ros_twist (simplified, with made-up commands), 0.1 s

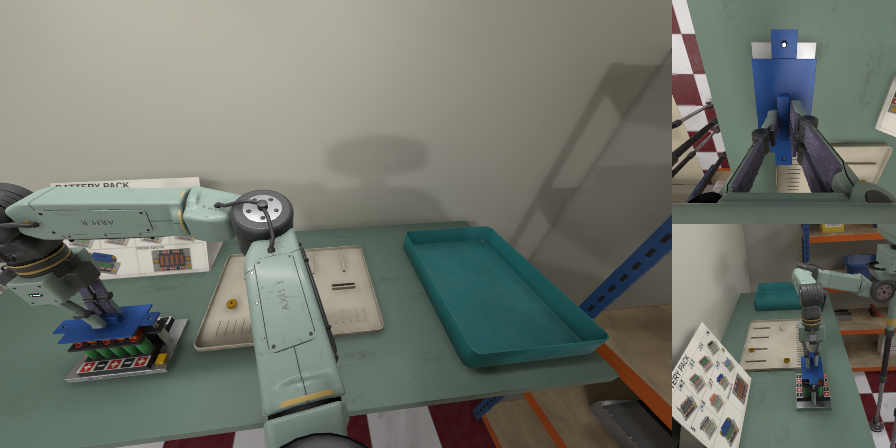R 569 429 141, 0 0 -100, 100 -2 0, 13. Base. Camera 243 -11 561, 81 -10 -58, -12 -99 0

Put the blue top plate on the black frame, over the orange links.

twist: {linear: {x: 0.000, y: 0.000, z: -0.022}, angular: {x: 0.00, y: 0.00, z: 0.00}}
gripper: {position: 0.000}
cmd_vel: {linear: {x: 0.000, y: 0.000}, angular: {z: 0.00}}
